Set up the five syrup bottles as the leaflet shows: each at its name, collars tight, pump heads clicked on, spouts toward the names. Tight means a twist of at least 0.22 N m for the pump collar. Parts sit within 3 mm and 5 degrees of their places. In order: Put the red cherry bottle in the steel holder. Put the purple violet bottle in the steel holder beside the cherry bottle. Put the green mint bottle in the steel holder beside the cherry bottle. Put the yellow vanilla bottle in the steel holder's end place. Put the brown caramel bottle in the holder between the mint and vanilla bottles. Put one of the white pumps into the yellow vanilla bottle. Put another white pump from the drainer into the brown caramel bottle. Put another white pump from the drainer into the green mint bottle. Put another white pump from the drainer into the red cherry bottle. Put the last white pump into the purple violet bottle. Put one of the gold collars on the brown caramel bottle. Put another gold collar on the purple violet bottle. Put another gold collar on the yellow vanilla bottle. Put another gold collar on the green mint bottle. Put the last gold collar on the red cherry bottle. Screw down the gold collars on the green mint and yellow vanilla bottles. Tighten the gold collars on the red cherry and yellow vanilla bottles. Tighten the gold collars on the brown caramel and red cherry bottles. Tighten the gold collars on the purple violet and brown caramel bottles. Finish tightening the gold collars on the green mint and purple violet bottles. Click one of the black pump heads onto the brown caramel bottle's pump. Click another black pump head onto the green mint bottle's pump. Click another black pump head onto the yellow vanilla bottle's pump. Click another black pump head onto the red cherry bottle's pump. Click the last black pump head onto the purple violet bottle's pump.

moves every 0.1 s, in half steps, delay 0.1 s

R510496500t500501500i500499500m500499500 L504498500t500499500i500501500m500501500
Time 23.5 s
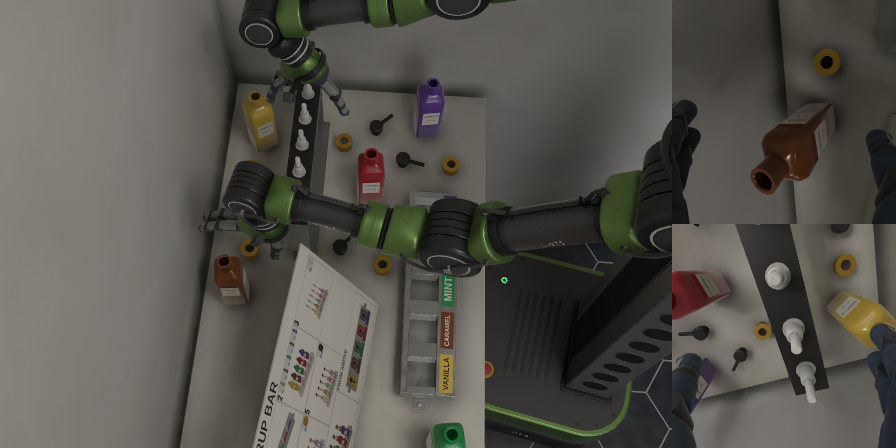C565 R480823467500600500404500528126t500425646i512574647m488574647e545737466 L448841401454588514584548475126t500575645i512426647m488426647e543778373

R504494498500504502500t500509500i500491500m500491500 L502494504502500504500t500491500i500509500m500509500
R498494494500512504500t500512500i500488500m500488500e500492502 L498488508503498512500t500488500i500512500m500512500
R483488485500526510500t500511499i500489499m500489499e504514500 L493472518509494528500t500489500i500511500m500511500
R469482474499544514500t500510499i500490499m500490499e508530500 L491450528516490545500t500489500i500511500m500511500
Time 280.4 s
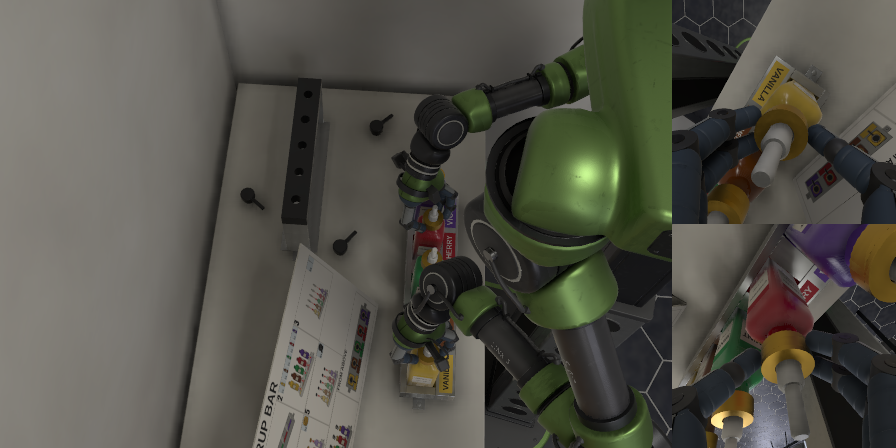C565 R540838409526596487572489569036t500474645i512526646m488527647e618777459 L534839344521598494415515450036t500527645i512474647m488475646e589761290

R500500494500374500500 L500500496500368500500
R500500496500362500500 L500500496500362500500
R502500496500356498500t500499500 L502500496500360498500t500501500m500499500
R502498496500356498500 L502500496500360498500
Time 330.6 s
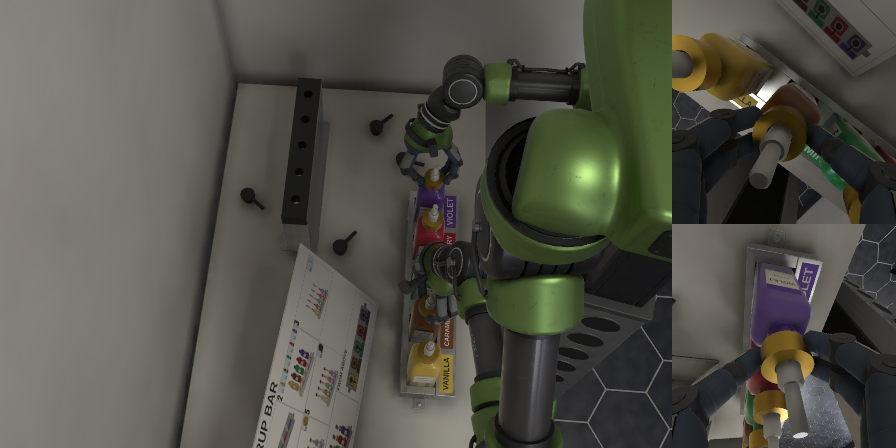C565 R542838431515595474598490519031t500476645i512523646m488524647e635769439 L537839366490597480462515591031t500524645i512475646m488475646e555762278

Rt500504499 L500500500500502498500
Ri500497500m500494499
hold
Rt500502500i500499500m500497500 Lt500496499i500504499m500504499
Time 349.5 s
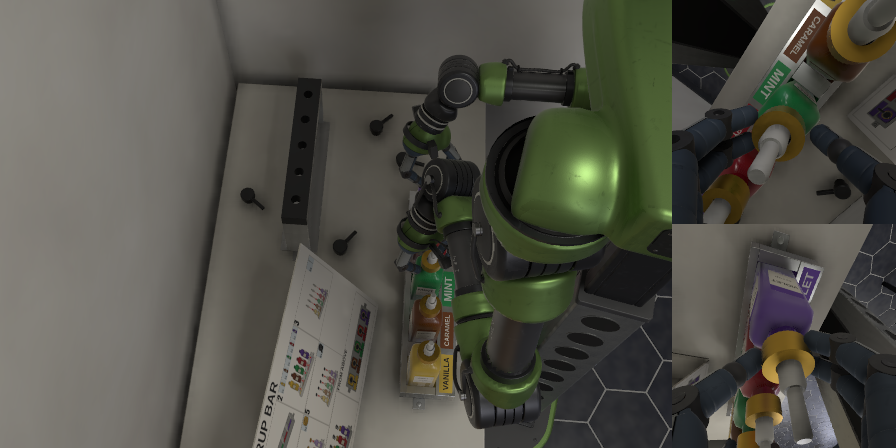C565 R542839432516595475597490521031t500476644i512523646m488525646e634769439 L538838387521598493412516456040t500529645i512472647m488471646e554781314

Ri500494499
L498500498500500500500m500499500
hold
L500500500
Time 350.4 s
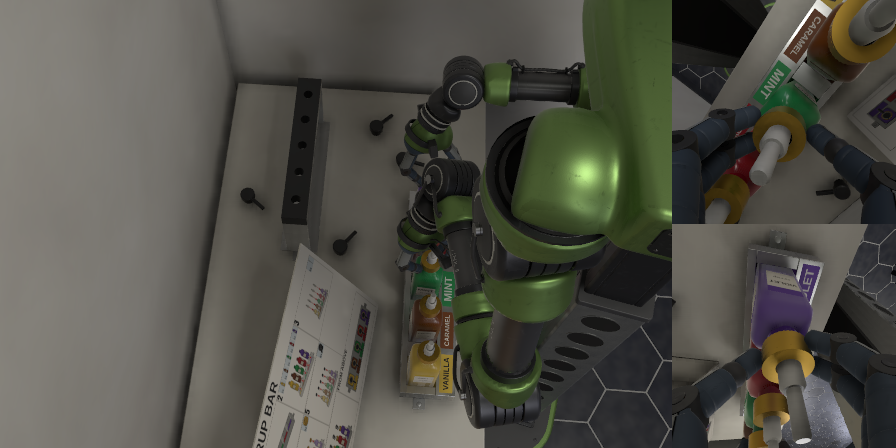C565 R542839432515596475597490521033t500475645i512525647m488526647e634769439 L538838387521598493412515455034t500526645i512474647m488474646e554781314

R496500496500404500500i500503500 L500500500500542500500
R496500494500388500500 L498500504500578500500t500490496i500509497m500508498
R496498494500380500500 L500500504500608500500t500490497m500508498
R498498494500380500500 L502500504500620500500t500489497i500510497m500509498
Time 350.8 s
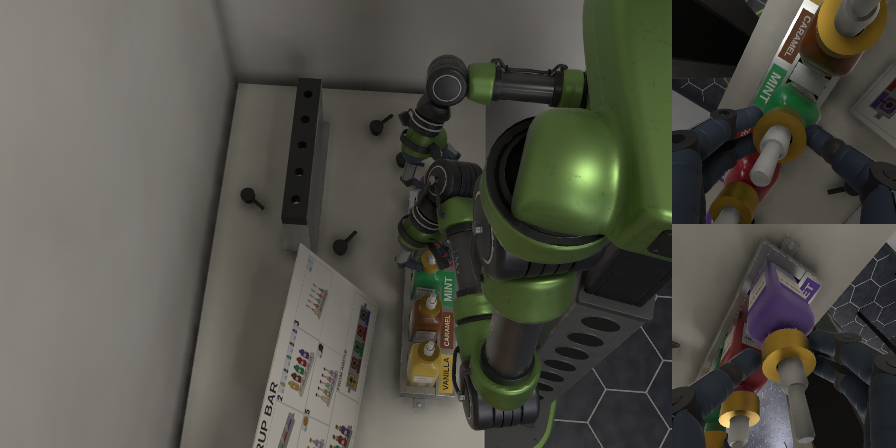C565 R542839431526596487573490568039t500473645i512528647m488529647e624775441 L538838387518597487403516481031t500523644i512476646m488475646e552781312

R500500496500378498500t500499500 L504500502502624500500t500487496i500512497m500511497
R502500494500378498500i500501500 L504500502502626500500t500485495i500514496m500513497
R504500494500378498500t500498500 L504500502502624500500t500484494i500516495m500514496
R504498494498386498500 L504500502502622500500t500484495i500515496
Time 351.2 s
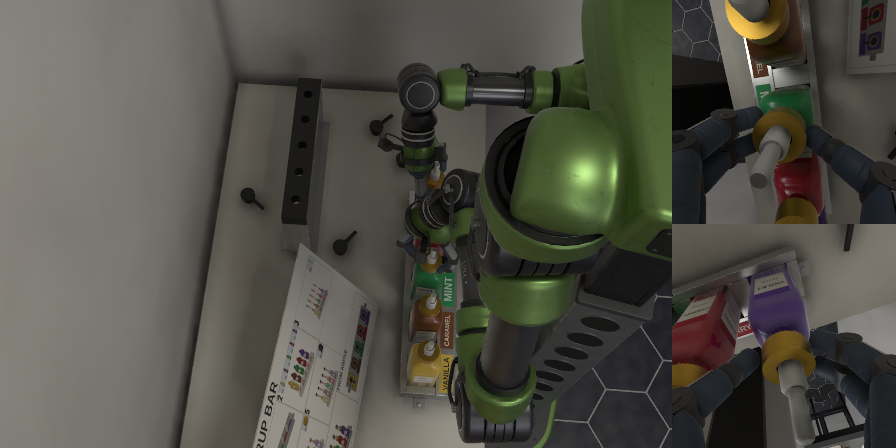C565 R542839431528596507511489599040t500472645i512528647m488529647e613780447 L538839388506597478414516549030t500523644i512476646m488476646e550778304

R502498496498420498500 L504500500502614500500t500485495i500514496
R500498498498458498500 L504500500502602500500i500513497m500512497
R502500500 L502500500502570500500t500486496
Lt500487496
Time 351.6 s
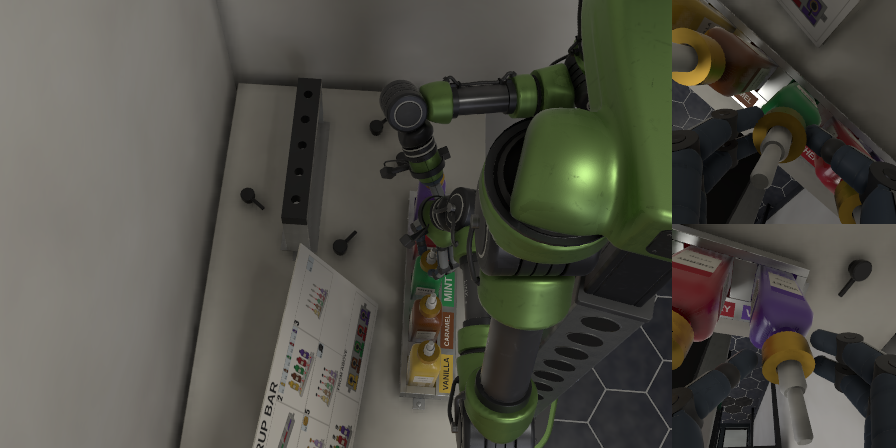C565 R542839431523596518468490594041t500471645i512529647m488529647e609781449 L538839388491597479461516591030t500523644i512476646m488476646e550775297

Li500512496m500511497
R500500500 Lt500488497i500511497
Lm500510498
Lt500489497i500510497m500509498
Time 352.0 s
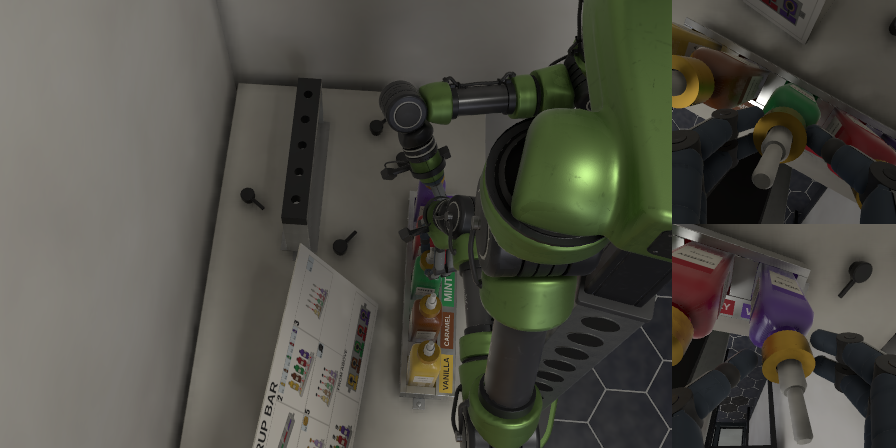C565 R542839431523596518468490594041t500471645i512529647m488529647e609781449 L538839388489598481470515594030t500523644i512476646m488476646e551775297

Rt500504501i500495500m500495500 Lt500494498i500505499m500505499
Lt500500499i500501500m500501500
Rt500501500i500499500m500499500 L500500498500482500500t500501500i500499500m500499500
R500500500500502500500t500505498i500497499m500495498 L498500498500452500500t500502500i500497500m500497500
R500500500500522500500t500507497i500495498m500493498 L498500500500418500500t500502500
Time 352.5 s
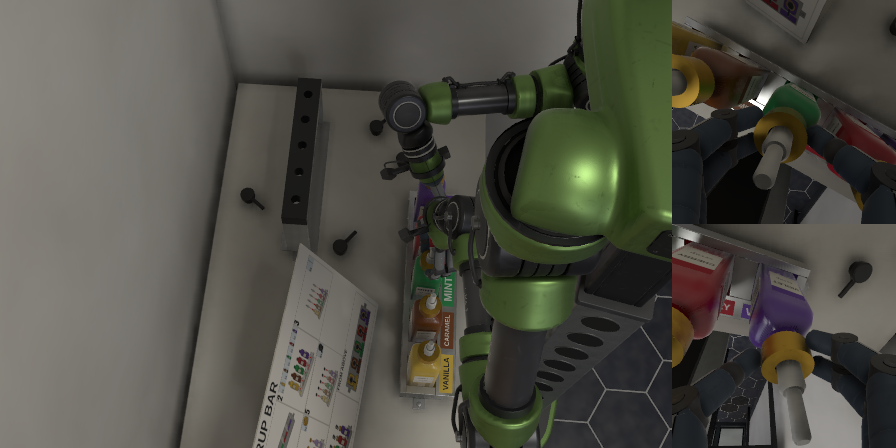C565 R542839431523596518468490594036t500473645i512525647m488527647e609781449 L538839388490598480465515593033t500525644i512475646m488475646e550775297

R498500502500558500500t500511496i500492497m500490497 L496500500500396500500
R498500504500594500500i500493498 L496500500500384500500t500501500
R498498504502614500500t500510497m500490497 L498500498500380500500i500499500
R500498504500620500500t500512496i500491498m500488497 L498498498498376500500i500499500
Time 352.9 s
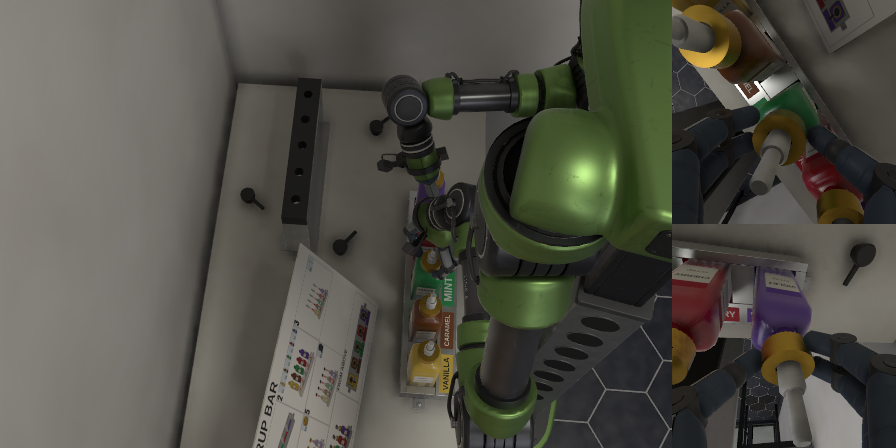C565 R542839431528596509502490599031t500476644i512523645m488525646e614780446 L538839388504598479420516558037t500527644i512473646m488472646e550778304

R500498504500620502500t500514495i500489497m500486496 L498498498498376500500
R500498504500620502500t500516494i500488496m500484495 L498498496498374502500
R502498504502620502500i500488497m500485496 L498500496498376502500
R502498504502618500500t500517494i500486496m500483495 L500500496498398502500
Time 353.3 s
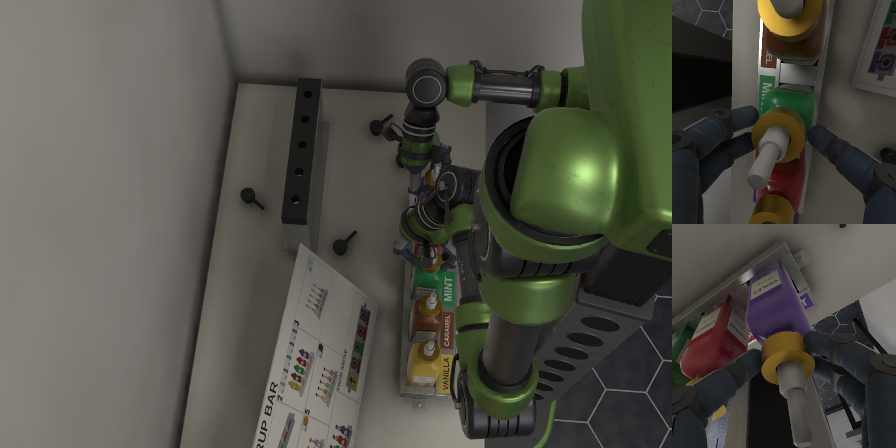C565 R542839431528595489565490575030t500477644i512523645m488525646e624775440 L538839387517598486402516490038t500527644i512472647m488472646e553781312

R502498504502612500500t500516495i500487497 L500500496498438500500
R502498502500588502500 L500500498
R502498500500554502500i500488497m500485496
Rt500515496i500489497 L500500500500498500500
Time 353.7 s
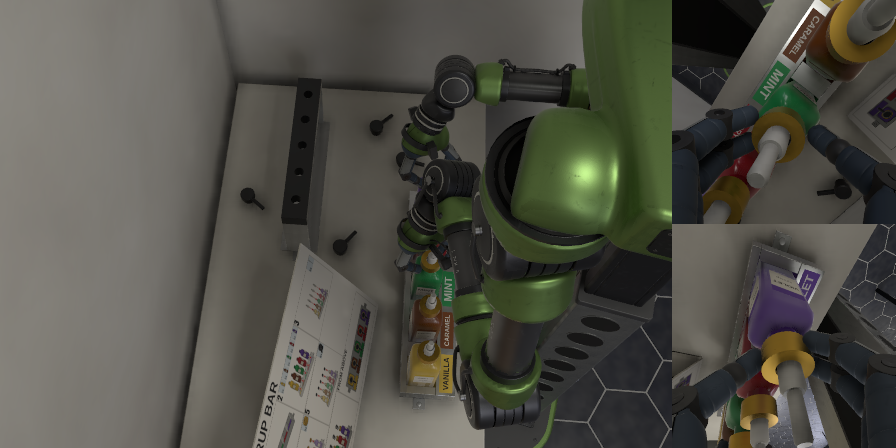C565 R542839431517595475596489524030t500477644i512522646m488524646e634769439 L538839387521598493412515456038t500527644i512472647m488472646e554781314

Rt500512497i500491498m500488497
Rt500507499i500494499m500491498 L500500500500500500500
Rt500506498i500495499m500492498 Lt500501500
R500500500t500504499i500497499m500494499 Lt500498501i500504500m500503501
